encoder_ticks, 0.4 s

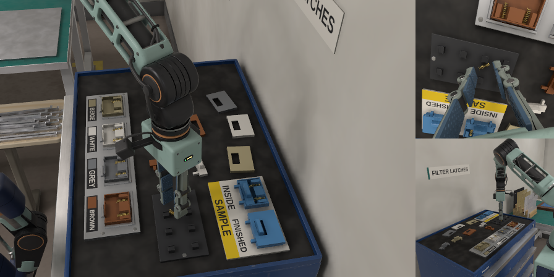R joints -1 49 -49 88 40 62 95, 509 -276 46, 0 0 -100, -47 88 0, 32. Torso joints 433. Camera 454 -837 716, 15 73 -67, 98 -18 2
2033,2603,1495,3046,2499,2753,3129,32,433

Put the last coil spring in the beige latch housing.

2034,2608,1498,3046,2501,2749,3128,32,433
